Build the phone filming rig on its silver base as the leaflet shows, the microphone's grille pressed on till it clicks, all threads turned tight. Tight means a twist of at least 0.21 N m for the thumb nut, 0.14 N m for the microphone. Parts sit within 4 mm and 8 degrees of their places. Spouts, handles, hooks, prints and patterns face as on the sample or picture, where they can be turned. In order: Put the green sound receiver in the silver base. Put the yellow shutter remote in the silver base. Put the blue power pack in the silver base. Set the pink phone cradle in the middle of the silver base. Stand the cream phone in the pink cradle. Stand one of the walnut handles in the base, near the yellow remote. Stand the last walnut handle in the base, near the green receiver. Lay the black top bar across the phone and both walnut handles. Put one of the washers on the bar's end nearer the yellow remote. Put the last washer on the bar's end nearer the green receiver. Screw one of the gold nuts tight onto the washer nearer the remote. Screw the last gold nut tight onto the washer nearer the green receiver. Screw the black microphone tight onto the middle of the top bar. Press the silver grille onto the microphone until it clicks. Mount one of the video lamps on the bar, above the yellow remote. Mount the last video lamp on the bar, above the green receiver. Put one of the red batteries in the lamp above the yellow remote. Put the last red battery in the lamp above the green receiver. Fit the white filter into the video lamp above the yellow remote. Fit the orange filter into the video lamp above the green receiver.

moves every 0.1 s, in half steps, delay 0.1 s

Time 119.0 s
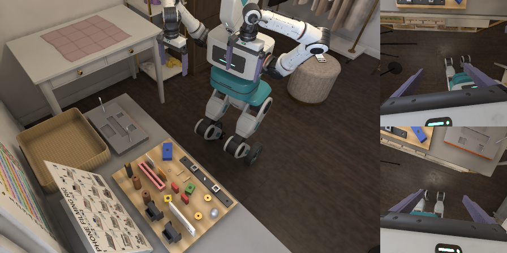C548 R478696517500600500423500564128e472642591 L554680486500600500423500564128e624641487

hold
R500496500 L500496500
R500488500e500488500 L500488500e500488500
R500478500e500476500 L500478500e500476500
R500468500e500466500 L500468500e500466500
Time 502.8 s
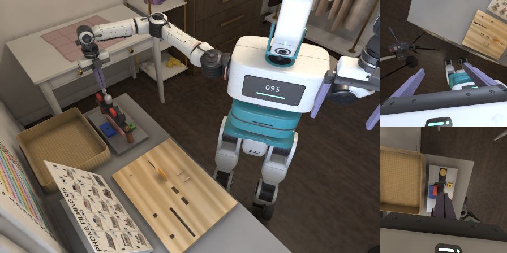C548 R394706496500600499577500564002e464642522 L600633372500600500405500531128e665593399

Re500502500
hold
R500500500
hold
R500504500
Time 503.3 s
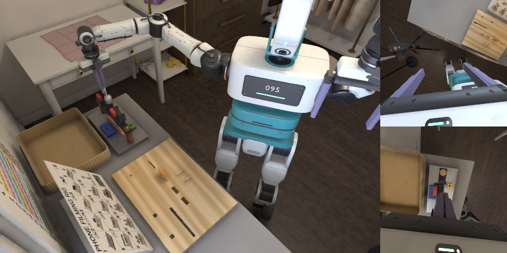C548 R394706496501600499577500564002e464642522 L600633372500600500405500531128e665593399

R500510500
R501516501
R501520501
R501524501
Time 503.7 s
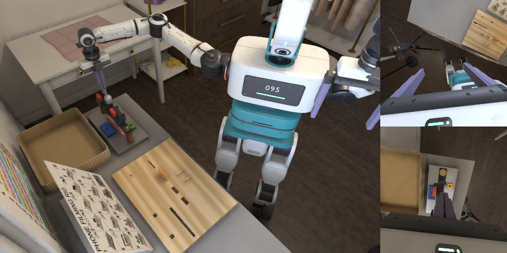C548 R394709496501600499577500564002e464642522 L600633372500600500405500531128e665593399

R500528500
R500528500
R500522500
R500512500
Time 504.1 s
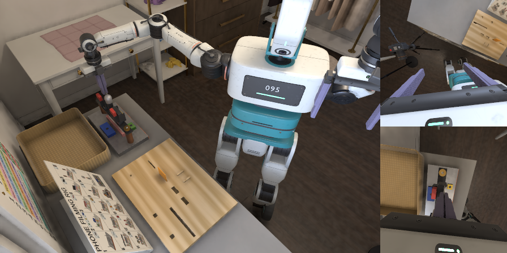C548 R394715496501600499577500564002e464643523 L600633372500600500405500531128e665593399

hold
hold
hold
R500500500500500500514
hold
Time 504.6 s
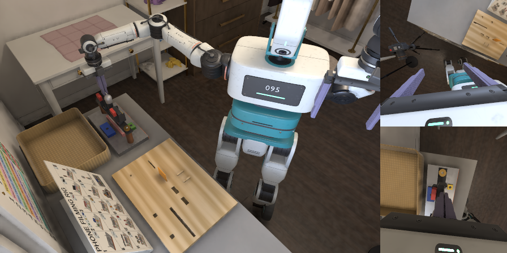C548 R394716496500600499577500564002e464643523 L600633372500600500405500531128e665593399

hold
hold
R500498500
R500484500
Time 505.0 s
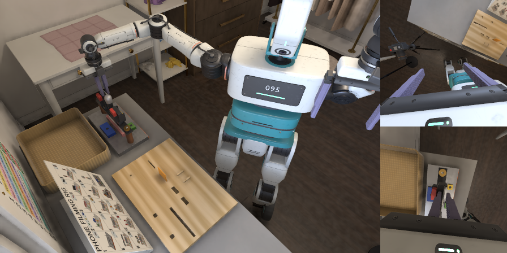C548 R394716496500600499577500564016e464643523 L600633372500600500405500531128e665593399

R501468499
R513450496
R528442492e518486516
R560464481e538488533
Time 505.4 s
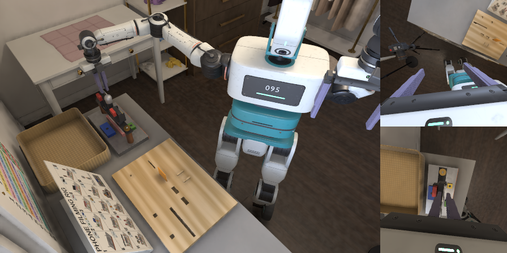C548 R396707495500600499577500564016e466641525 L599633372500600500405500531128e665593399

R587494471e550490543
R595516457e548494537
R590524443500500500500e532498524
R577526427e511500509
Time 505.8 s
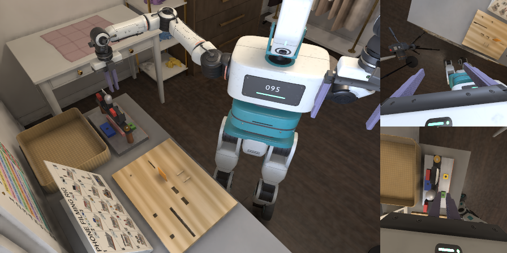C548 R414706488499600500577501564016e476639532 L600633372500600500405500531128e665593399

R565526417e492502494
R561528410e476502481
R556526409e468506476
R555524407
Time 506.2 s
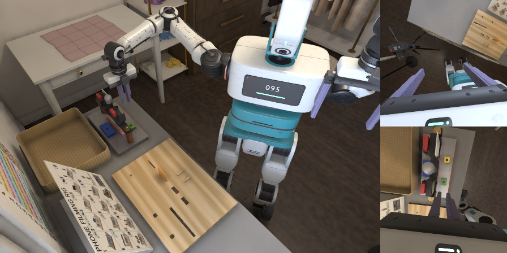C548 R427711472499600500577501564016e474639531 L600633372500600500405500531128e665593399

R555524407499498499500
R553524409
R553524409
R553524409
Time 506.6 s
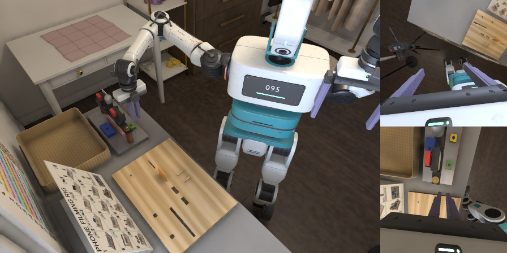C548 R441717450500600500576500565016e461642519 L600633372500600500405500531128e665593399

R555524410
R555524410
R555524410
R553524409
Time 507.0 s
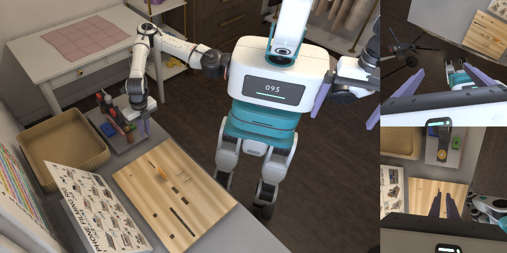C548 R453723430500600500576500565016e450650502 L600633372500600500405500531128e665593399

R552526410
R549530416
R545536426
R532544447499498501500
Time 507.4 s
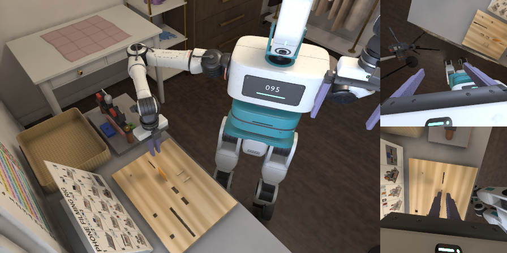C548 R464729411500600500576500565016e444661481 L600633372500600500405500531128e665593399

R517550469
R509546486e499508484
R501536496499500499500
R499518499
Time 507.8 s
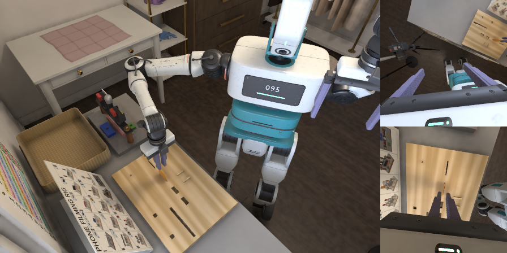C548 R468738405499600500576500565016e444665475 L600633372500600500405500531128e665593399

R501506501
R500500500
R500500500
hold
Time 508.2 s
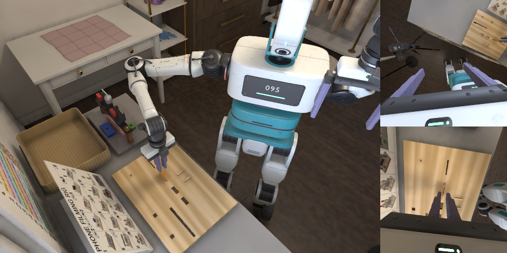C548 R468740405500600500576500565016e444665475 L600633372500600500405500531128e665593399

hold
R497512500
R497522500
R497526500
R500526500
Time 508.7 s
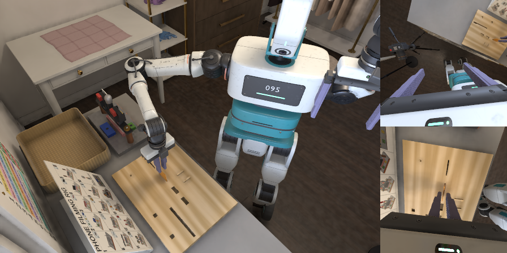C548 R468744405500600500576500565016e444666475 L600633372500600500405500531128e665593399

R501524501
R503520503
R503512503
hold
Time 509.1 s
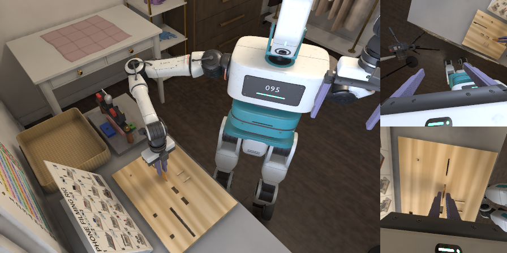C548 R468748405500600500576500565016e444667475 L600633372500600500405500531128e665593399

hold
R500500500500500500484
hold
hold
hold
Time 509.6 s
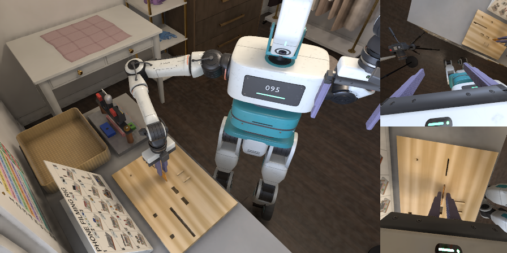C548 R468749405500600500576500565003e444667475 L600633372500600500405500531128e665593399

hold
hold
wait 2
R500486500
R500474500
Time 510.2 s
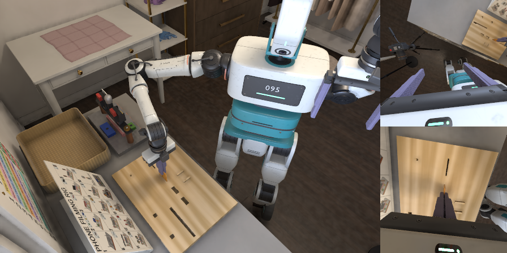C548 R468748405500600500576500565002e444667475 L600633372500600500405500531128e665593399

R500462500
R500450500
R496428504
R493410510
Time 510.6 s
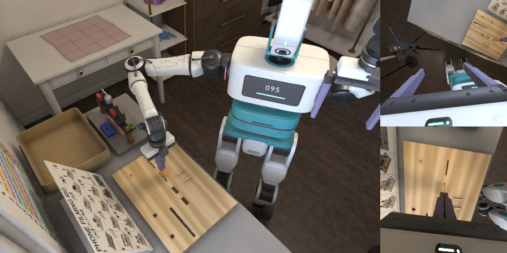C548 R468738405500600500576500565002e444665476 L600633372500600500405500531128e665593399

R484404521
R474408534
R461420549
R451432559
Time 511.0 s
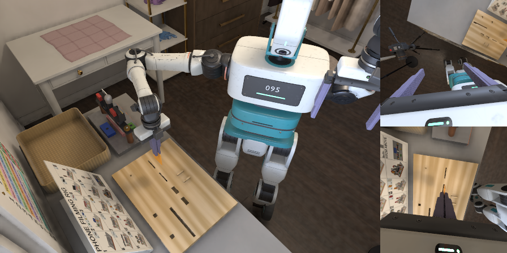C548 R463718411500600499576501565002e444659482 L600633372500600500405500531128e665593399

R444448569
R438462574
R437472578500502500500
R435476580
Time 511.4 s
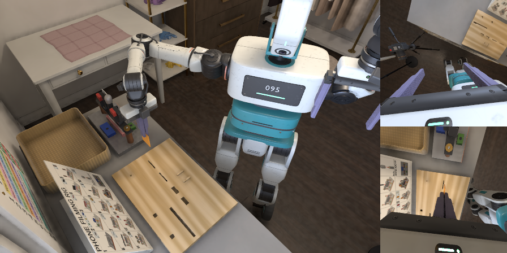C548 R449707428500600499576500565002e450650503 L600633372500600500405500531128e665593399

R434478581
R434478581501502501500e536488557
R435476580e531494543
R435476580
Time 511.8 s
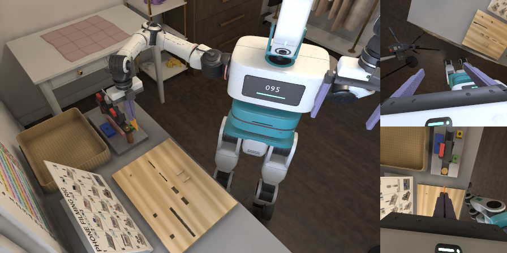C548 R434701446500600499577500564002e458647517 L600633372500600500405500531128e665593399

R435478580
R437478578
R438484574501502501500
R445494567e518476513
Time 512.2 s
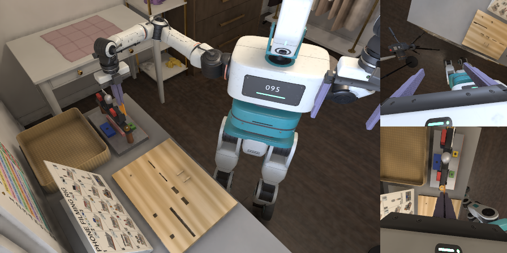C548 R420697463500600499577500564002e464645523 L600633372500600500405500531128e665593399

R466512542e511484509
R486524517e506498506
R497520503e501500501
R500508500
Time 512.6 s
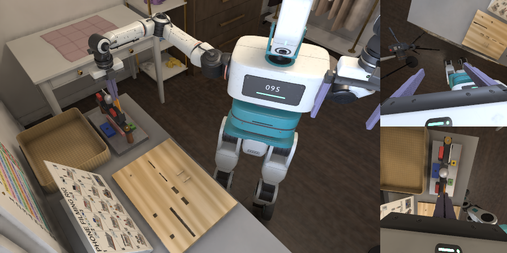C548 R415700469500600500577500563002e466643524 L600633372500600500405500531128e665593399

hold
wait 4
R501502501
R504506504501498499500
R504508504
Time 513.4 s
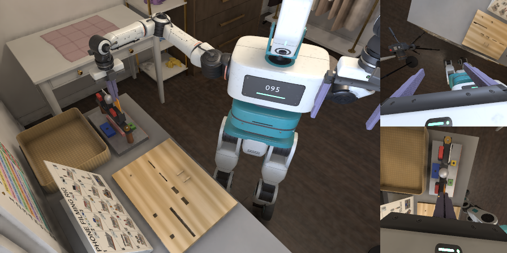C548 R416701469500600500577500564002e466642525 L600633372500600500405500531128e665593399

R503508503499498499500
R501508501
R499508501500500500500
R500510500
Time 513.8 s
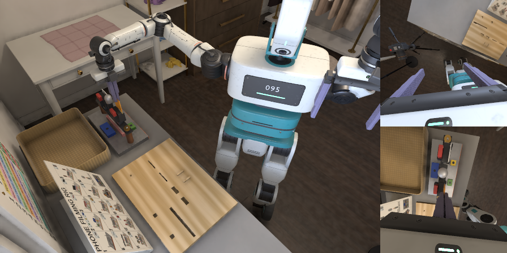C548 R416703470501600500577500564002e466643525 L600633372500600500405500531128e665593399

R500510500
R500508500
R500508500
R500510500
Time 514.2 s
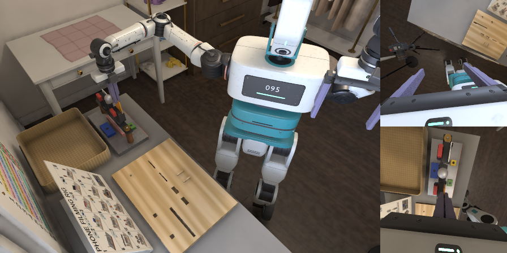C548 R416704470501600500577500564002e466643525 L600633372500600500405500531128e665593399

R500510500
R500506500
hold
hold
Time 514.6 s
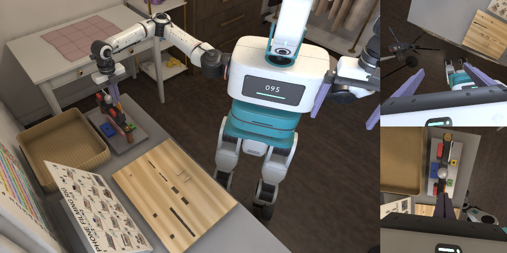C548 R416706470501600500577500564002e466643525 L600633372500600500405500531128e665593399

R500508500
R501514501
R501518501
R501520501
